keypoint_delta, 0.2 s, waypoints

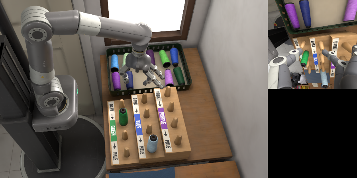R 20 1052 784, -5 99 -11, 99 4 -9, 66, tips 0 -46 176, 30 124 157, 0 43 178, -30 122 159. Base. Camera 1243, 1 82 57, 100 -1 0

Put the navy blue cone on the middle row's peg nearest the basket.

R489539543494497494503501509t500500500i500500501m500500500r500504496 B500500500
